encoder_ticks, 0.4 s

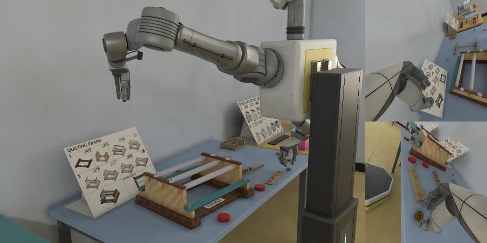R joints 3 77 -49 89 130 -30 -94, 337 -525 45, 0 -1 -100, 50 87 -1, 33, tips 14 26 135, 26 75 136, 7 75 135, -11 43 71. L joints 75 106 -72 121 113 -48 -12, 534 427 530, 0 0 -100, -76 64 0, 28, tips 15 -28 134, 25 -73 135, 7 -73 135, -11 -73 131. Torso joints 932. Base. Camera -599 1245 739, 69 -69 -22, -71 -70 -3
2076,2926,1485,3066,3532,1707,974,33,14,26,135,26,75,136,7,75,135,-11,43,71,2904,3257,1232,3422,3338,1506,1912,28,15,-28,134,25,-73,135,7,-73,135,-11,-73,131,932,0,0,2048

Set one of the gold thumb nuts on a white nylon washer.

2077,2914,1487,3052,3528,1703,970,33,15,26,135,26,75,136,7,76,135,-11,43,71,2904,3257,1232,3422,3338,1506,1913,28,15,-28,135,25,-73,135,7,-73,135,-11,-74,131,931,0,0,2048
